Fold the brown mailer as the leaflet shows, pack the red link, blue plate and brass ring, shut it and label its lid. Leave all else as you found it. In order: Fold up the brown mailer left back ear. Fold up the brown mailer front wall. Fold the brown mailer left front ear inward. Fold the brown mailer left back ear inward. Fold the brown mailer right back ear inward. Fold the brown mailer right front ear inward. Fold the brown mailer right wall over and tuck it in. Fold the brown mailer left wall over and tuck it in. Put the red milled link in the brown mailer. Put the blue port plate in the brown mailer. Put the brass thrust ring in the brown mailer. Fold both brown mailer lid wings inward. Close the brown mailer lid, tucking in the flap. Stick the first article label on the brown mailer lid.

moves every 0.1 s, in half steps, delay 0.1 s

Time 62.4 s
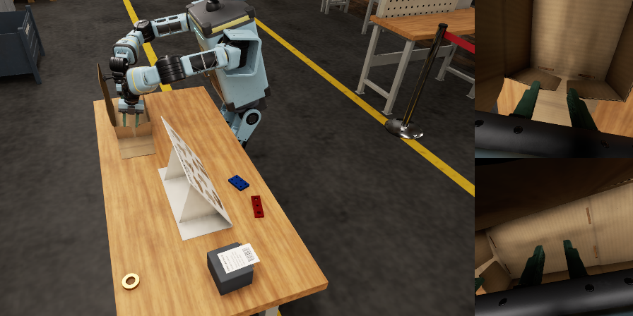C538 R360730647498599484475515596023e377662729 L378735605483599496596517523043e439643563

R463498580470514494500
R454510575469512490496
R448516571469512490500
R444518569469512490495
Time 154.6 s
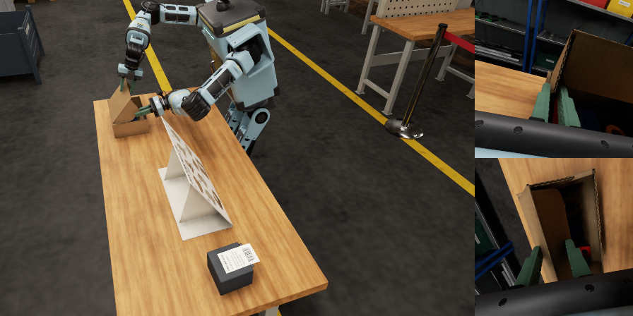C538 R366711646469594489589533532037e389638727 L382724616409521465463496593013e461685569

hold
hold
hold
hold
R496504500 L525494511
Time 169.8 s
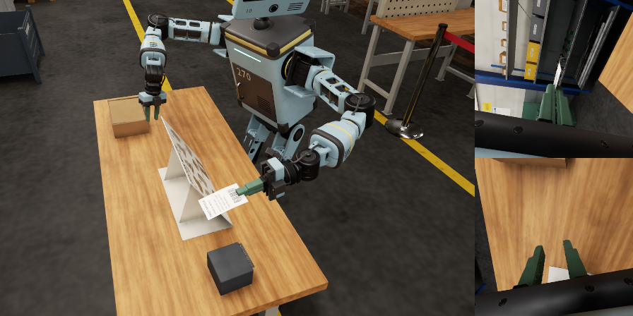C538 R409714587487598489574517565030e410636667 L503663418411515458513599506000e602644499

hold
hold
L498500500
hold
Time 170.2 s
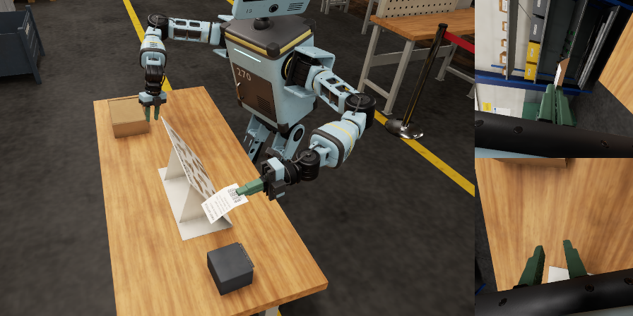C538 R409714587487598489574517565030e410636667 L503663418410514458513599506000e602644499

hold
hold
B500499499
B500495496
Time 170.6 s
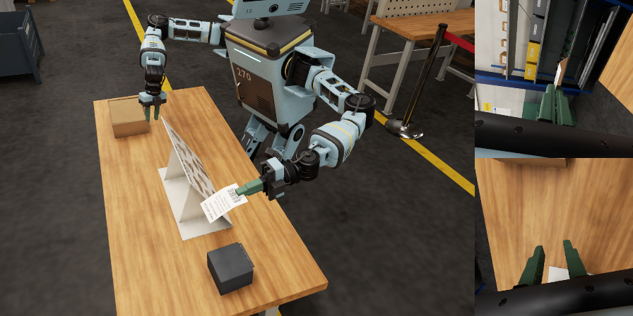C538 R409714587487598489574517565030e410636667 L503663418410514458513599506000e602644499

B500490491
L496498504 B501484486
B501479482
B501475478
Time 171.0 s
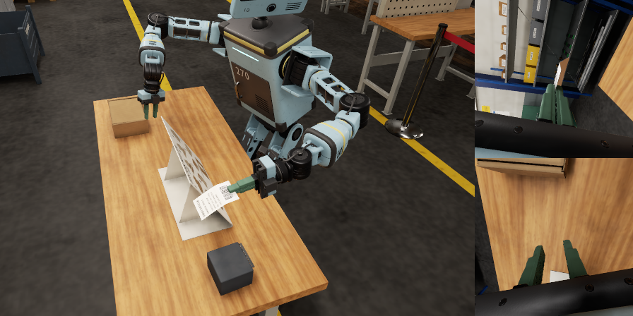C538 R405714593486598489576518563030e408636673 L495664422409514460513599506000e596644500

B501471475
B501468472
B500466470
B500465469
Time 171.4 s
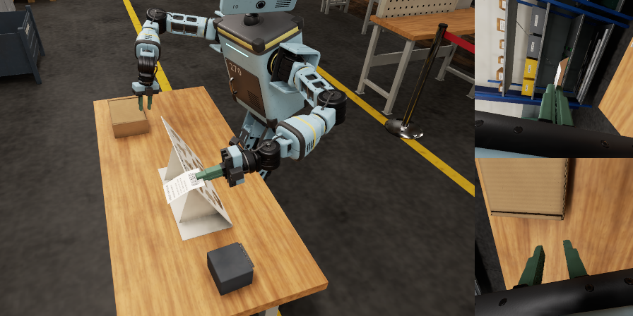C538 R395714613486598490580517557030e404636692 L471664435407514467514599505000e578644506

B501464469
B501465469
B501466470
B500468471
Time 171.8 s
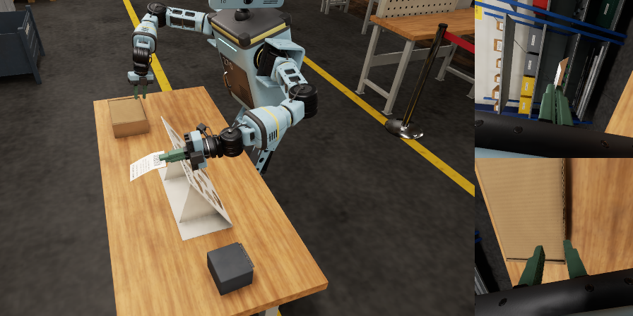C538 R385714636485598491585518550030e400636717 L446663453404514475514599503000e556644515

B500471474
B501474477
B501478481
B501483485
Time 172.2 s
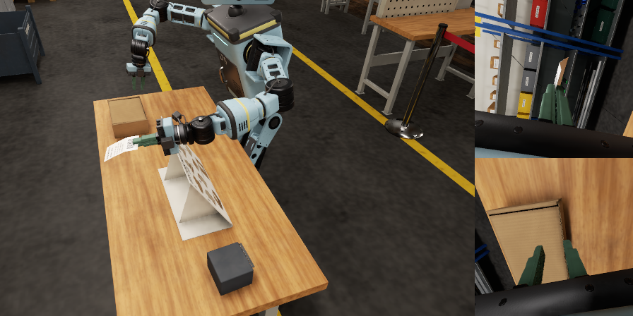C538 R376714662484598493589518542030e399636738 L420663474402514484514599502000e538644524

B500488489
B500493494
hold
hold
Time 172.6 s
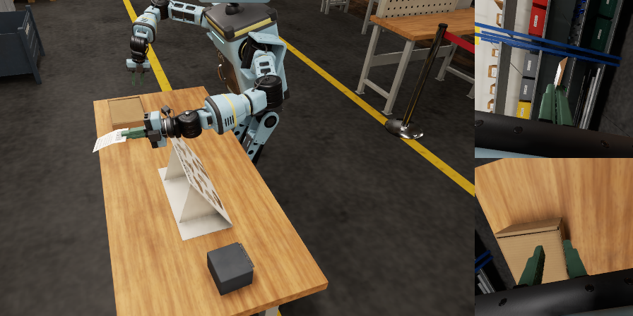C538 R374714672484598493591517539030e399636748 L410663483402514488514599501000e530644529

hold
hold
hold
hold
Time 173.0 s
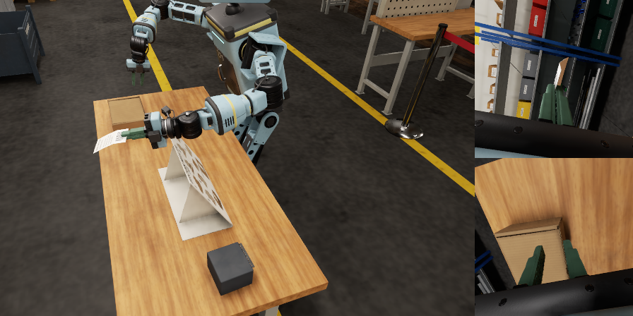C538 R374714672484598493591517539030e399636747 L411664482402514487514599502000e531644528

hold
hold
R467494476502502496490 L486504543500498500500
R431490454504502492480 L473506588500496500500
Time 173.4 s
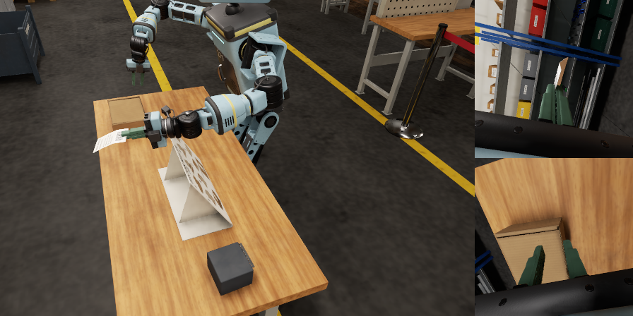C538 R374714672484598493591517539030e399636747 L411664482402514487514599502000e531644529

R421490445504502492500 L466508604500496500500
R421490445504504492490 L466510602
R427490450504504494500 L471508594500498500500
R435490456502502494500 L475506584500496500500
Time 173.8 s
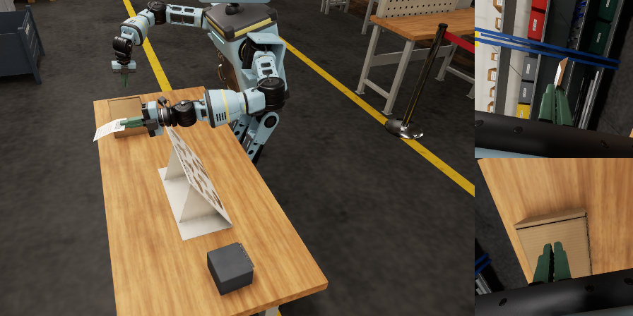C538 R358711661490599496592510537000e397640730 L404665503402514485514599502000e533646529

R452492465 L475506586
R475496483 L471508594500498500500
R492498496500500500500 L468508600500496500500
L468506604500496500500
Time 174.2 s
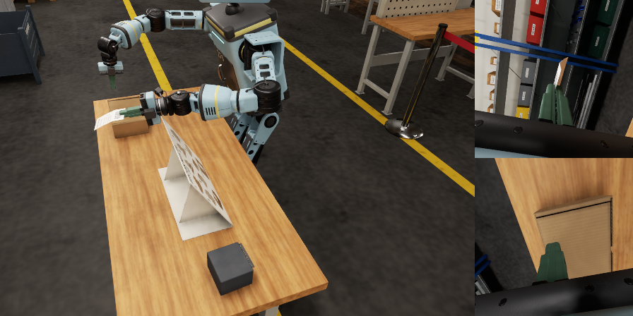C538 R348710653494600497593507536000e398643715 L398667522403514482514599502000e529649528

L468510604500496500500
L470514600500496500500
L470518602500496500500
L472520600e427512514
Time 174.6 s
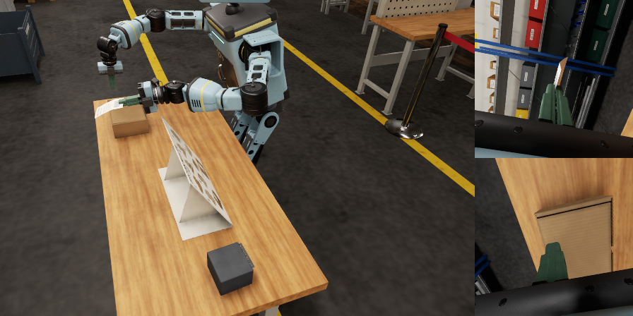C538 R348710653494600497593507536000e398643715 L391669545403514479514599503000e516652529

L474528602500496500500
L478532597
L482540597500496500500
L484544595500494500500e420534539
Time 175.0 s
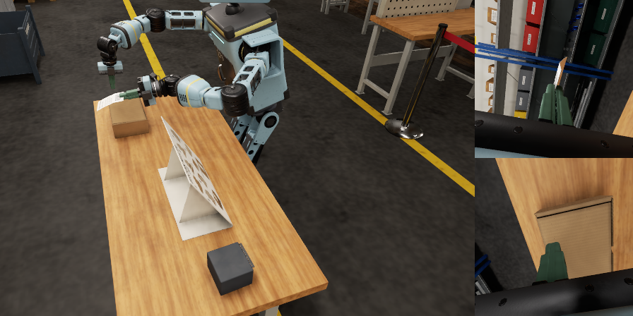C538 R348710653494600497593507536000e398643715 L385675567404514477514599503000e499657533

L486552595e423538547
L487556591500496500500e429544550
L491560589500496500500e435548556
L493564587500496500500e441552562
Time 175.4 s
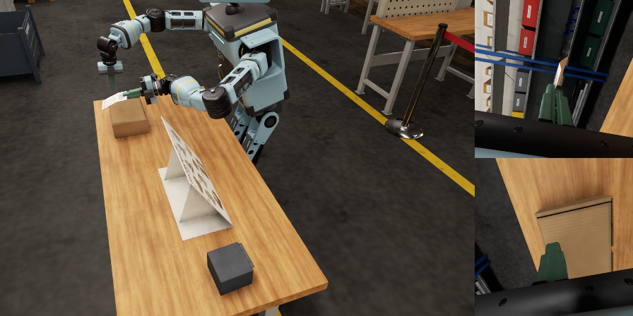C538 R347710653494600497593507536000e398643715 L382686588405514473514599504000e483665543

L495562586500496500500e446552565
L495566584500496500500e452552569
L493566587500496500500e456552575
R500498500 L493564585500496500500e463550580
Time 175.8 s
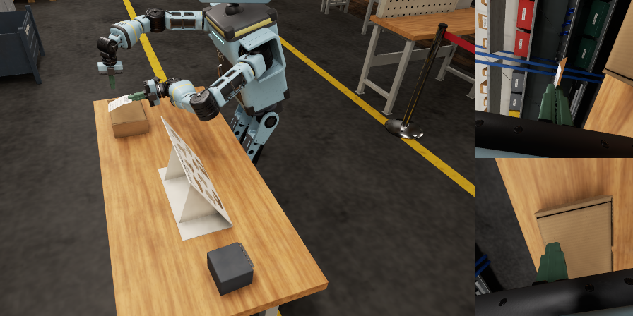C538 R348710653494600497593507536000e398643715 L381700607406514470514599504000e470677557

L493566587500496500500e467550584
L489560585e471544588
R503506488 L485556583500498500500e475538590
R508518459 L478548577500496500500e479530589
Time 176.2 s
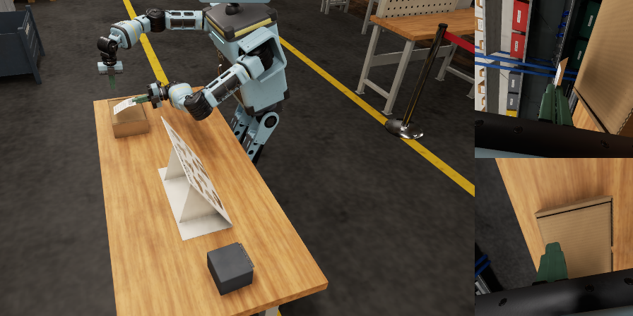C538 R348710653494600497593507536000e398643715 L379714626406514468513599505000e463688576

R512528435 L474544574e481524591
R514530427 L470540574500498500500
R511522441 L475530560500498500500
R506512472 L490516531
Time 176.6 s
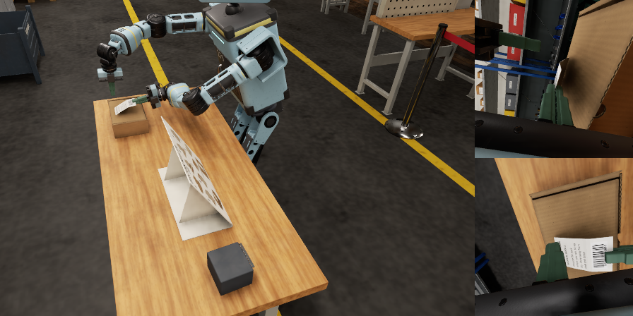C538 R350715641494600497593506536000e401648703 L373723643407513465513599505000e458693597

R500502494
hold
L500502500
hold
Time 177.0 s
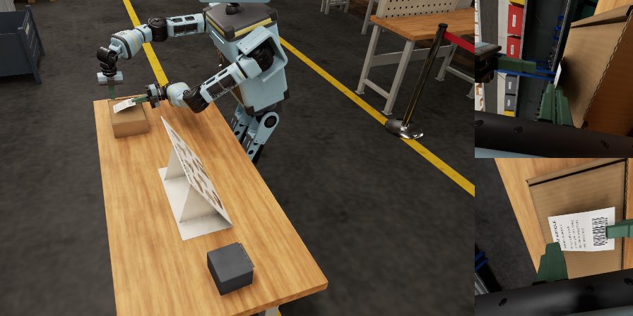C538 R351716638494600497593507536000e403649698 L372725647407514465513599505000e458694602

R500502502 L500502502
R500524502 L506514504
R502550502 L510528503
R502564500 L508522504
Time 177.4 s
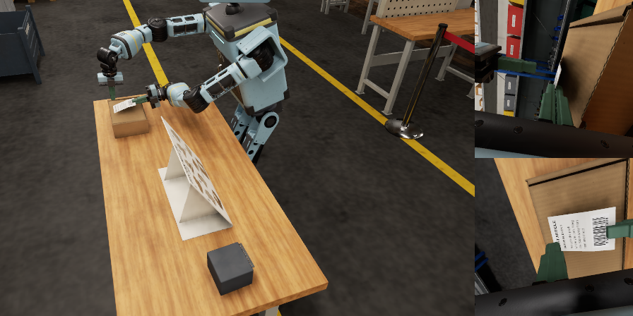C538 R351718638494600497593507536000e403651698 L372727647407514465513599505000e459695602

R500562500 L502506502
R502548500
R502530500 L500500498500500500511
R500512500 L500496498
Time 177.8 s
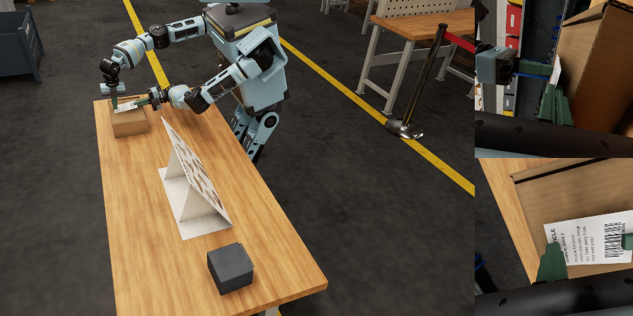C538 R351731638494600497593506536000e404658696 L373730648407514465513599505000e459696603

L502494500
L502494500
hold
R500500500
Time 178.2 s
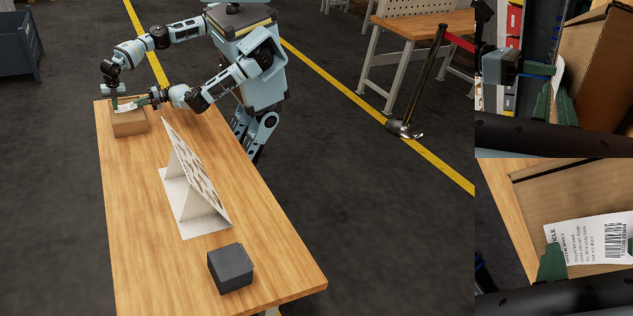C538 R351731638494600497593507536000e405659695 L373729648407514465513599505011e459696603

R502488502 L500500500500500498504
R521488509 L522494503502500496500
R541496516 L550488505504500494506e505500476
R539512516 L562490496505500486500
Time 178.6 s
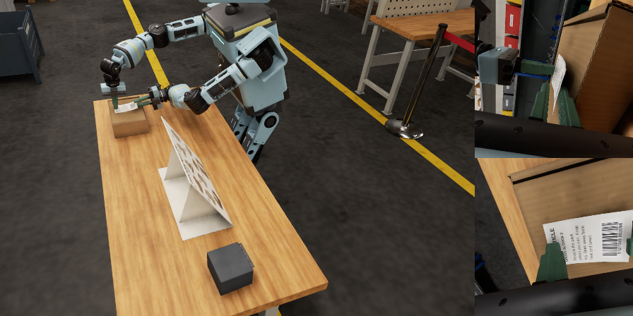C538 R353730639494600497593507536000e403656699 L375728648408515465514599505015e460696601

R518518507 L557492479509498475503
R504508500 L550492467510498471500
R502490498 L550492467510500471500
R518488505e493478516 L535494478507500480500
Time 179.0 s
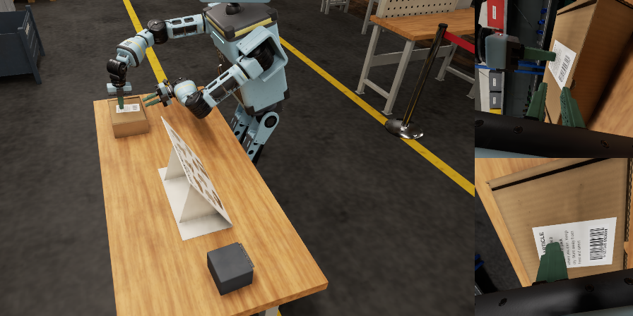C538 R358731641493600497593507536000e400655705 L388726645411532466530595511022e462696591

R541498516 L514496491
R539512518
R517520509 L500502500500500500500
R502506500
